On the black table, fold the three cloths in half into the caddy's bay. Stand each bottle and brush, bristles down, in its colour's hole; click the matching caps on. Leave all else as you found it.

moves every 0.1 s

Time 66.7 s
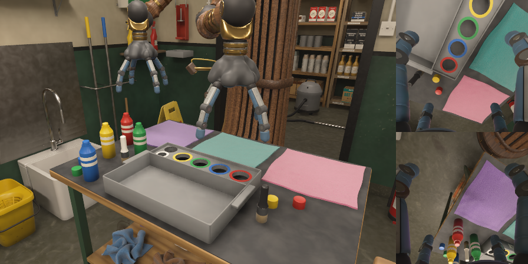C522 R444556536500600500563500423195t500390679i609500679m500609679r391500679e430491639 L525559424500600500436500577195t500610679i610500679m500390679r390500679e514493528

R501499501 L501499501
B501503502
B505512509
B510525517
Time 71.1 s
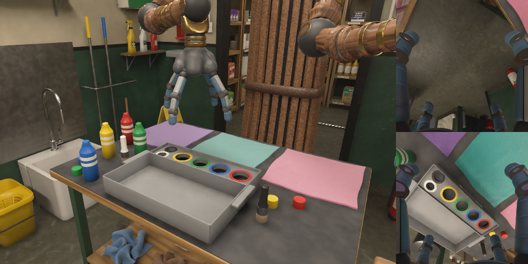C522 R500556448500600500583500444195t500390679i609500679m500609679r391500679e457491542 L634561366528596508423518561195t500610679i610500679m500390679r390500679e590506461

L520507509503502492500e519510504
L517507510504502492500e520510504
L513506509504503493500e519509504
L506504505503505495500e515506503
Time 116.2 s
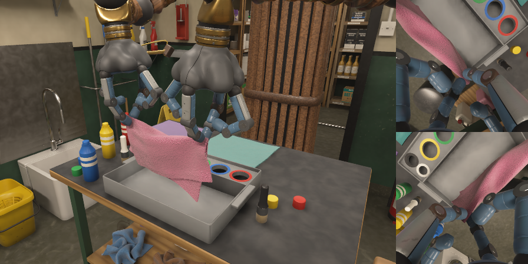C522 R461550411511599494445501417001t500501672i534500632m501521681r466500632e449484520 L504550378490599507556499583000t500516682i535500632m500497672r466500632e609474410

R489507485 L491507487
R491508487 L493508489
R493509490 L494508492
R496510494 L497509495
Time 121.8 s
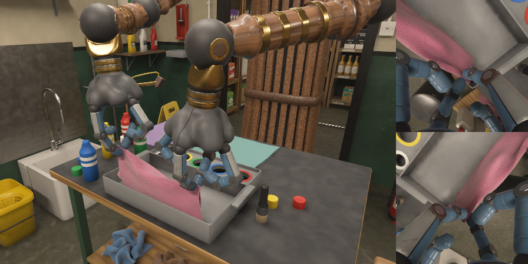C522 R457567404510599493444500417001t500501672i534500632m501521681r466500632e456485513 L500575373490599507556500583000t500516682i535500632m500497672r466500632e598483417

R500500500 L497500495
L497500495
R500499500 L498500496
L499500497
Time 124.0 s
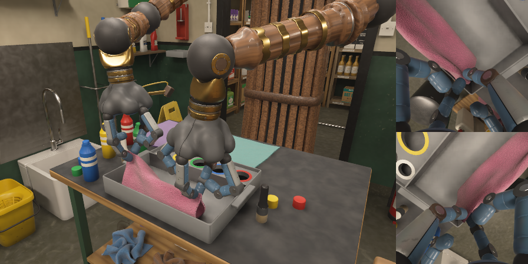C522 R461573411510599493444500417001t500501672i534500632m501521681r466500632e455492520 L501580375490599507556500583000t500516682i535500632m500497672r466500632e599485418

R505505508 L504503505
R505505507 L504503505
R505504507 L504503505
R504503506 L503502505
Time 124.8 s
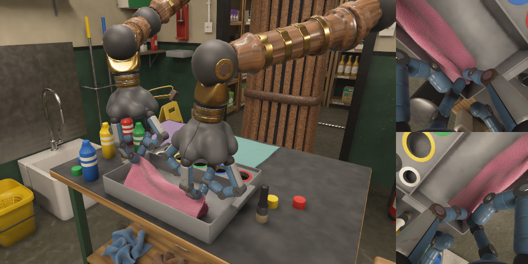C522 R464577414510599493444500417001t500501672i534500632m501521681r466500632e455495524 L503583377490599507556500583000t500516682i535500632m500497672r466500632e601487418

L501499501
hold
R502500503 L501500502
R503501504 L502501503
R503503506 L503502504
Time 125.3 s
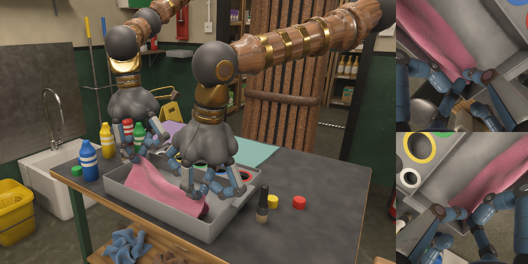C522 R464577415510599493444500417001t500501672i534500632m501521681r466500632e455496524 L503583378490599507556500583000t500516682i535500632m500497672r466500632e602487418

R504505507 L504502505
R505506508 L504503506
R505506508 L503503506
R505506508 L503503506
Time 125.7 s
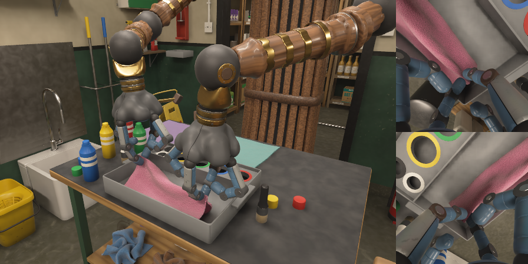C522 R466581418510599493444500417001t500501672i534500632m501521681r466500632e455498527 L504585380490599507556500583000t500516682i535500632m500497672r466500632e603489419

R505506509 L504504507
R505506509 L504504507
R505506508 L504503506
R505507508e501502502 L504502506
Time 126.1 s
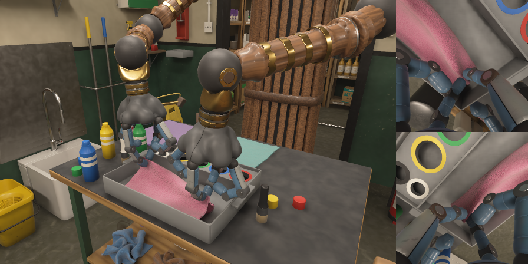C522 R468584421510599493444500417001t500501672i534500632m501521681r466500632e456501530 L506587382490599507556500583000t500516682i535500632m500497672r466500632e605491419

R505507508e500502502 L504503506
R505506508 L504504506
R505506508 L505503507
R505506507 L505503508
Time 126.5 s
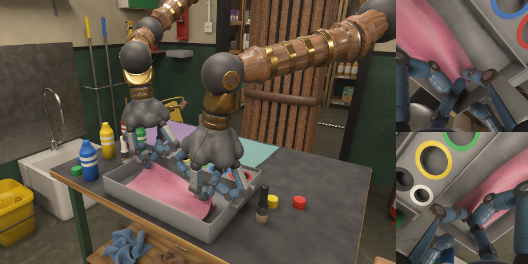C522 R470587424510599493444500417001t500501672i534500632m501521681r466500632e456503533 L507589384490599506556500583000t500516682i535500632m500497672r466500632e608493420

R505507507 L505504508
R504506506 L504503506e498499500
R503504505 L504501504
R502502504 L502500502
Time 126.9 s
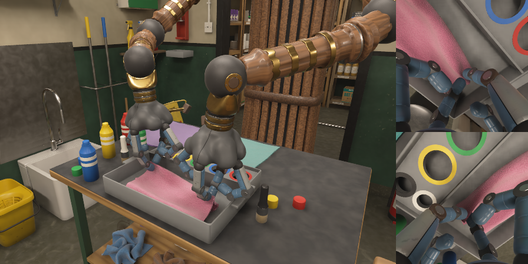C522 R471590427510599493444500417001t500501672i534500632m501521681r466500632e456505535 L509590386490599506556500583000t500516682i535500632m500497672r466500632e610493420

hold
hold
R500496499 L500498501
R499493497 L500497499
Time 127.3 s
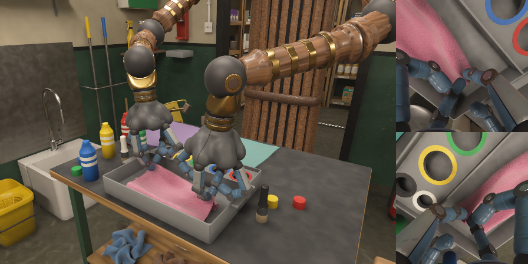C522 R471589426510599493444500417001t500501672i534500632m501521681r466500632e456505535 L509590386490599507556500583000t500516682i535500632m500497672r466500632e610493420

R498490496 L499495497
R497488494 L498495497
R496486493 L497495497
R496486494 L498495496
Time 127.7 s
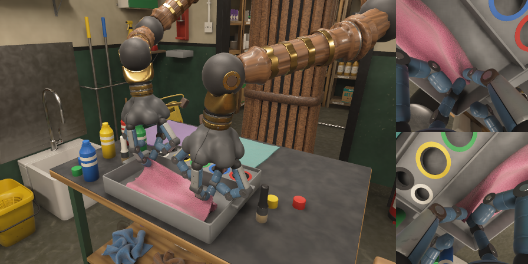C522 R470584423510599493444500417001t500501672i534500632m501521681r466500632e456503532 L507589385490599507556500583000t500516682i535500632m500497672r466500632e608492419

R496487494 L498494495
R496487493 L498494496
R496488492 L498494496
R495489492e499489487 L497494496
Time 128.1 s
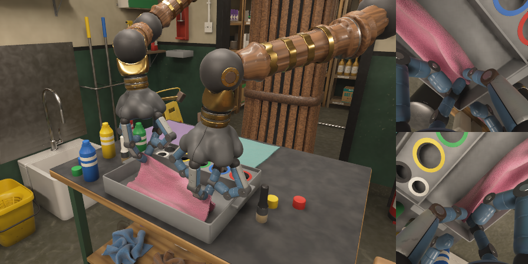C522 R468579420510599493444500417001t500501672i534500632m501521681r466500632e455500529 L506587382490599507556500583000t500516682i535500632m500497672r466500632e607491419

R494490492e499488487 L497494496
R493491491e501489486 L497494496
R494492491e502491486 L497494495
R494491490e503491485 L497494496
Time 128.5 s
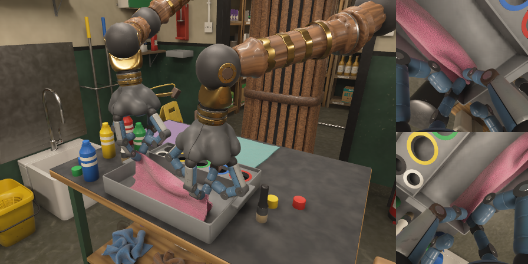C522 R464575415510599493444500417001t500501672i534500632m501521681r466500632e454495525 L504584380490599507556500583000t500516682i535500632m500497672r466500632e604489418

R493491490e503490485 L497493496
R493492490 L498493496
R493493490 L498494496
R493494489 L497494496
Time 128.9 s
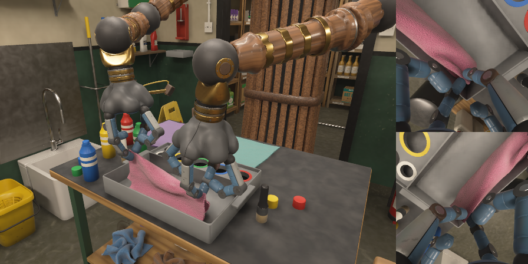C522 R461572410510599494444500417001t500501672i534500632m501521681r466500632e455492520 L503582377490599507556500583000t500516682i535500632m500497672r466500632e602487418

R493496489 L497494496
R493498489 L498494496
R492499489 L498495497
R492500489 L497495497
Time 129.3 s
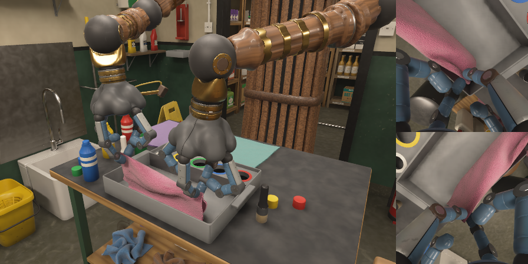C522 R457572404510599494444500417001t500501672i534500632m501521681r466500632e457488514 L502580375490599507556500583000t500516682i535500632m500497672r466500632e600486418

R493502490 L498495497
R494504492 L499495497
R496505495
R498505499
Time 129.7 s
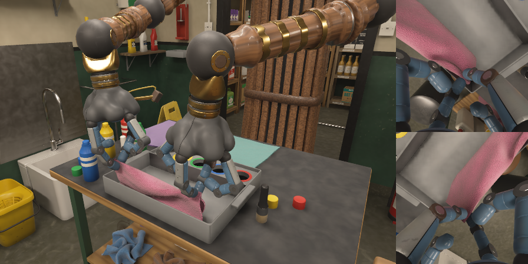C522 R455575401510599494444501417001t500501672i534500632m501521681r466500632e461486509 L501579374490599507556500583000t500516682i535500632m500497672r466500632e598484418

R500503501
hold
hold
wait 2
R502501503 L501499502
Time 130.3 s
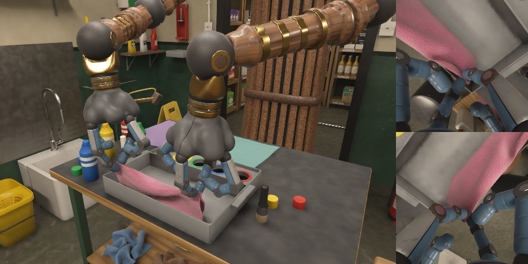C522 R455575401510599493444500417001t500501672i534500632m501521681r466500632e461486508 L501579374490599507556500583000t500516682i535500632m500497672r466500632e598484418

R503503505 L501501503
R504506508 L503503504
R505507510 L504504505
R506508511e500504504 L504503505
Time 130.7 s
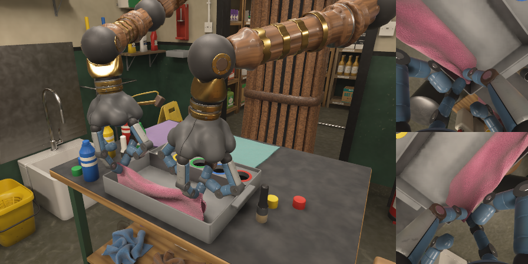C522 R456578403510599493444500417001t500501672i534500632m501521681r466500632e461489511 L502581375490599507556500583000t500516682i535500632m500497672r466500632e599486418

R506506511 L503503505
R507506511 L503503505
R507506511 L504504506
R507506511 L504504506
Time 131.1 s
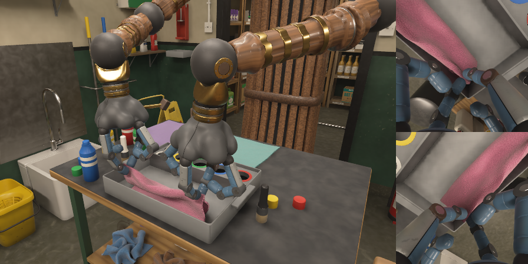C522 R459581408510599493444500417001t500501672i534500632m501521681r466500632e459492516 L503583377490599507556500583000t500516682i535500632m500497672r466500632e601487418

R507506511 L504503505
R507506511 L504503505
R508506511 L504504505
R507506511 L504504506
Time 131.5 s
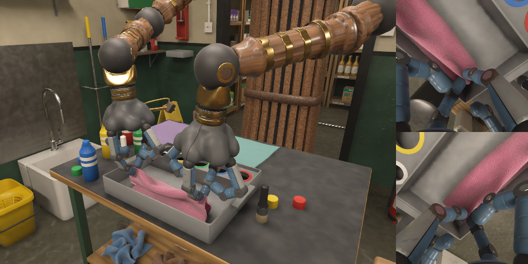C522 R462584412510599493444500417001t500501672i534500632m501521681r466500632e458496520 L504585379490599507556500583000t500516682i535500632m500497672r466500632e603489419

R506505511 L504504507e498500501
R508505511 L505504507
R508505512 L505504507
R507505512 L505505508
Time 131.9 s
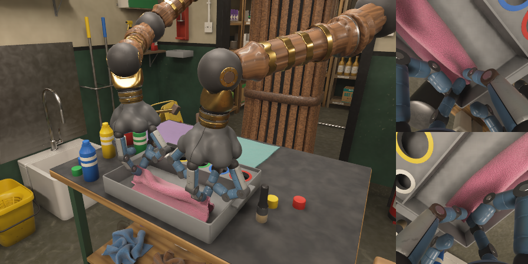C522 R465587416510599493444500417001t500501672i534500632m501521681r466500632e458500525 L506587381490599507556500583000t500516682i535500632m500497672r466500632e605490419

R507504511e499504505 L505504507
R508504511e499503505 L505504506
R508503511 L504504507
R508503511 L504504508
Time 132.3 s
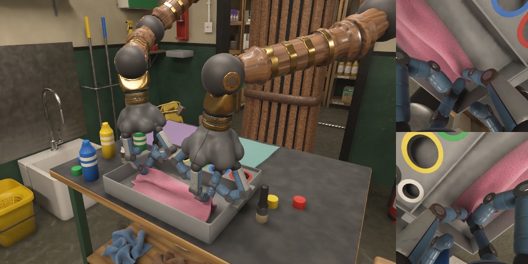C522 R468589421510599493444500417001t500501672i534500632m501521681r466500632e457502529 L507589384490599507556500583000t500516682i535500632m500497672r466500632e608492420

R508502512 L505504508
R508502512 L506503508
R508501512 L505502507
R507500510 L504502506
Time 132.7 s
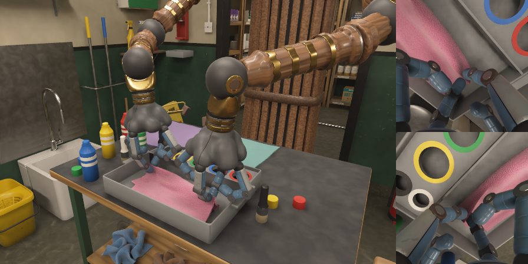C522 R471590426510599493444500417001t500501672i534500632m501521681r466500632e457505534 L509591387490599507556500583000t500516682i535500632m500497672r466500632e611494420

R505500507 L502501504
L502500502
R501500502
hold
hold
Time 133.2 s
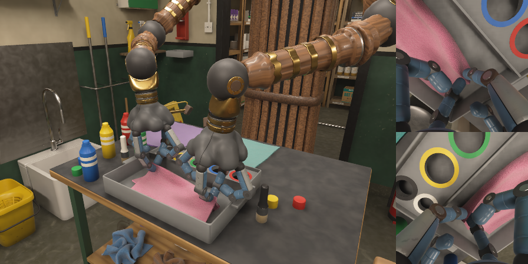C522 R472591427510599493444500417001t500501672i534500632m501521681r466500632e457507536 L510592388490599507556500583000t500516682i535500632m500497672r466500632e612495420

Lt500509501m500490505
Lt500511502m500494501
Lt500511502
Lt500511501m500494501
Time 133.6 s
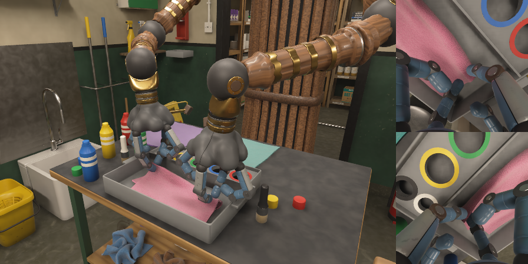C522 R472591427510599493444500417001t500501672i534500632m501521681r466500632e457506536 L510592388490599507556500583016t500527683i535500632m500491674r466500632e612495420

Lt500511501m500494501
Lt500509500m500494501
Lt500503499m500493501
Lt500499498m500492502
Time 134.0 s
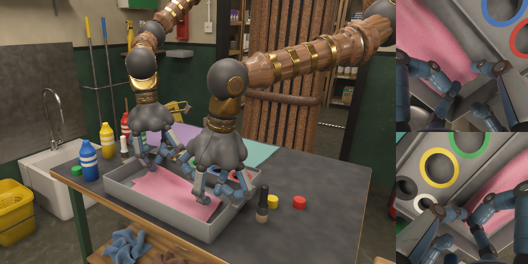C522 R472591427510599493444500417001t500501672i534500632m501521681r466500632e457506536 L510592388490599507556500583033t500536683i535500632m500483675r466500632e612495420

Lt500496498m500491503
Lt500496497m500491503
Lt500496497m500491502
Lt500496497
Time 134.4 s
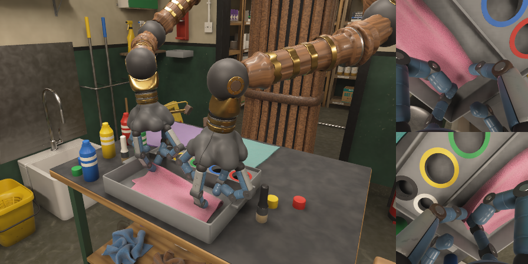C522 R472591427510599493444500417001t500501672i534500632m501521681r466500632e457506536 L510592388490599507556500583038t500530679i535500632m500472678r466500632e612495420

Rt500492505m499506500 Lt500496497
Lt500496497
hold
Rm500506500
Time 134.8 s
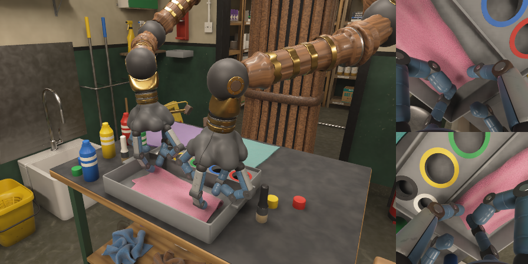C522 R472591427510599493444500417014t500493677i534500632m500526681r466500632e457506536 L510592388490599507556500583036t500526676i535500632m500470678r466500632e612495420

Rm500506500
Rm500506500 Lt500501501
Rm500506499
Rm500505499
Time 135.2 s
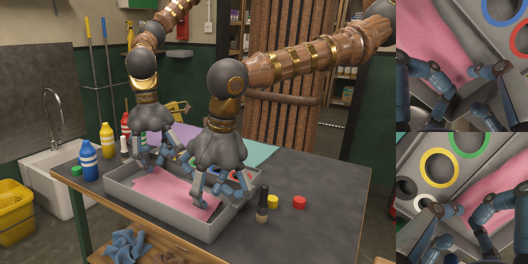C522 R472591427510599493444500417020t500493677i534500632m500533680r466500632e457506536 L510592388490599507556500583037t500527677i535500632m500470678r466500632e612495420

Rm500503499
hold
hold
R501494501 L501494502
R500488500 L501488502
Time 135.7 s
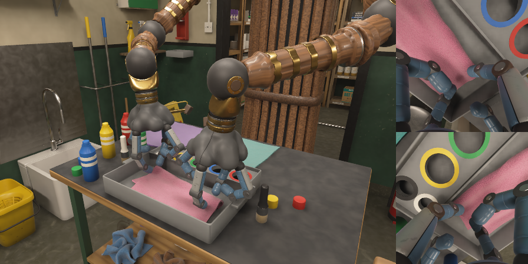C522 R472590427510599493444500417022t500493677i534500632m500535679r466500632e457506536 L510591388490599507556500583037t500527677i535500632m500470678r466500632e612495420

R500482500e494492496 L502481501e500491494
R500478500e493490496 L502476502
R499475500e494490496 L502475502
R500475500e495491495 L502475502
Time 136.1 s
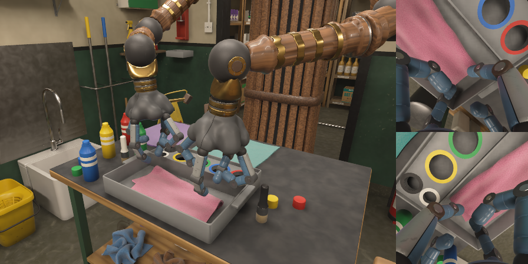C522 R472581427510599493444500417023t500493677i534500632m500535679r466500632e454503536 L511582388490599506556501583037t500527677i535500632m500470678r466500632e615491417

R500476500e495491495 L502474502
R500477499e495491495 L502476502
R499481500 L502481502
R500486500 L501486501
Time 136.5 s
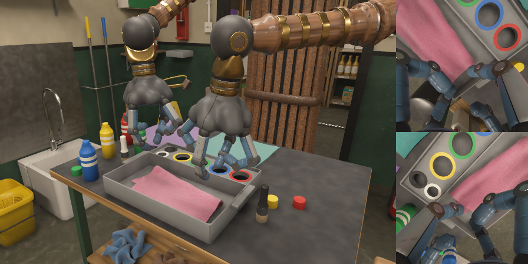C522 R472572426510599493444500417023t500493677i534500632m500535679r466500632e452500535 L511572388490599506556500583037t500527677i535500632m500470678r466500632e618488415

L501492501
R500497501
L501499501
hold
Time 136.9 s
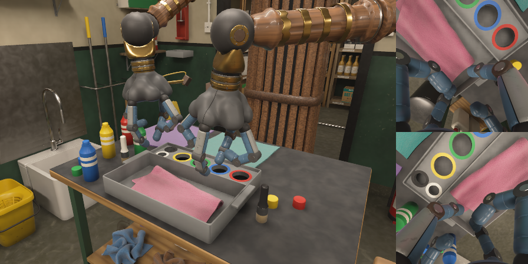C522 R472570426510599493444500417023t500493677i534500632m500535679r466500632e451499535 L511570388490599507556500583037t500527677i535500632m500470678r466500632e618487415

Rt500490502m500495500
L500499501
Rt500490502
Rt500490502
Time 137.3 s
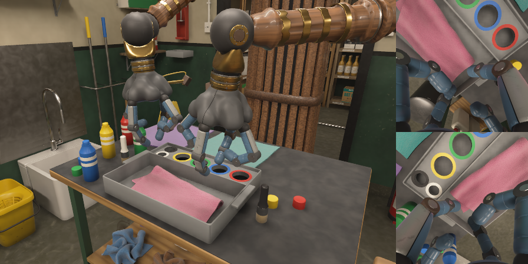C522 R471570426510599493444500417029t500482679i534500632m500530679r466500632e451499535 L511570388490599507556500583037t500527677i535500632m500470678r466500632e618487415

Rt500489501
Rt500489501
Rt500488501
Rt500486502
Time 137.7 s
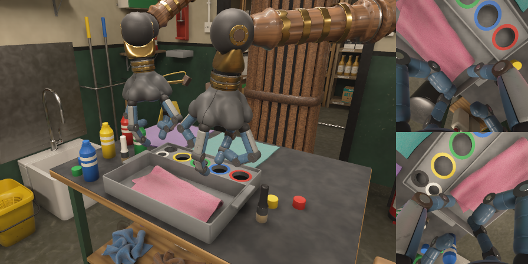C522 R471570426510599493444500417043t500467681i534500632m500530679r466500632e451499535 L511570388490599507556500583037t500527677i535500632m500470678r466500632e618487415

Rt500485502
Rt500484502
Rt500484502
Rt500484501
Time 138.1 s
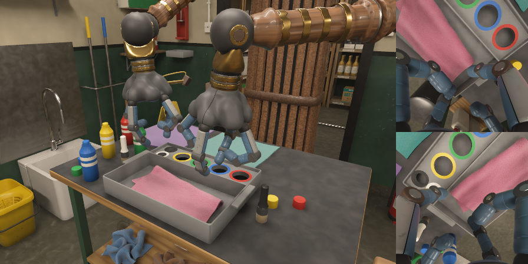C522 R471570426510599493444500417064t500447683i534500632m500530679r466500632e451499535 L511570388490599507556500583037t500527677i535500632m500470678r466500632e618487415

Rt500484500
Rt500485499 L501499502
R501500500499497500500t500485498 L504499505
R501500498498492500500t500485498 L507499510
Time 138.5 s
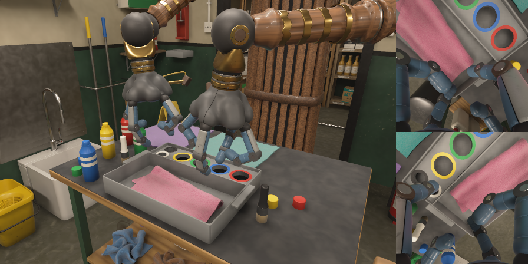C522 R472570426510599493447499415084t500427682i534500632m500530679r466500632e451499535 L512570390490599507556500583037t500527677i535500632m500470678r466500632e619487415

R501500497498487500500t500484497 L510498516
R501500496498484501500t500485497 L513498519
R502501496497483501500 L515498521e514505502
R502501495497482501500 L515499521e514504502
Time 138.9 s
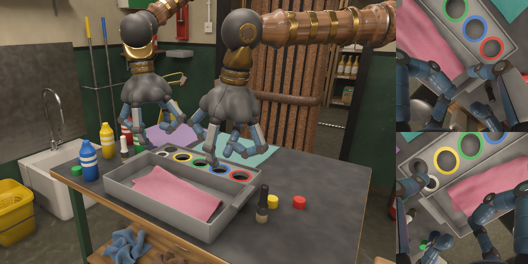C522 R472571424511599492469495405100t500410679i534500632m500530679r466500632e451498534 L518570398490599506556501583037t500527677i535500632m500470678r466500632e626490416

R501500495497482501500 L514499521e513505502
R501500495497483500500 L514499522
R501501495497483500500e499493494 L514498521
R501501496496483501500e499492493 L514498521
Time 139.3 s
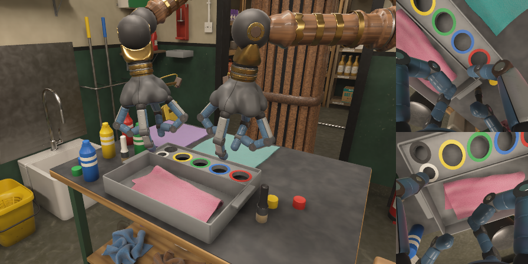C522 R472571421513599491496491400101t500410679i534500632m500530679r466500632e450495532 L524569407490599506556501583037t500527677i535500632m500470678r466500632e633493417

R500501496496483501500e499493493 L515499521
R500501496497483501500 L515499521
R501501495497482501500 L514499521
R502502495497482500500 L514499521
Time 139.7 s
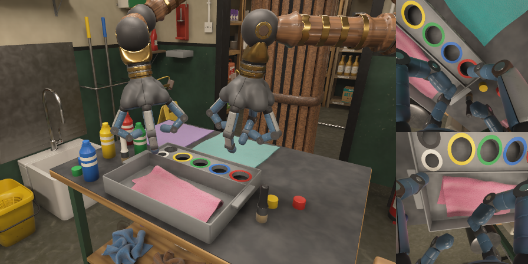C522 R472572418514598490523486404101t500410679i534500632m500530679r466500632e449493530 L530569416489599506556501583037t500527677i535500632m500470678r466500632e640496420

R501503496497483500500 L514500522
R501503496497483501500 L514500522e510504504
R501504495497485501500 L515502524e512504504
R501505494497487501500 L517504527e513507507
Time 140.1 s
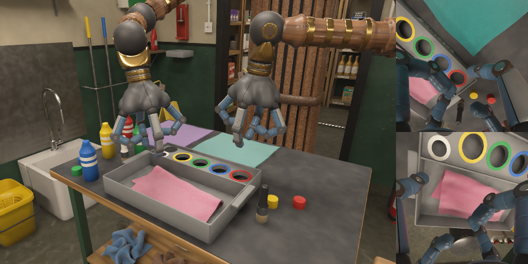C522 R473574416516598489546483413101t500410679i534500632m500530679r466500632e450492527 L536570426490599506556501583037t500527677i535500632m500470678r466500632e647498422

R501506493497487501500 L518506530e514509510
R502507493496488501500 L518507531e514509510
R502508494496488500500 L518507531e513509510
R501509494497488500500 L518507531e513509510
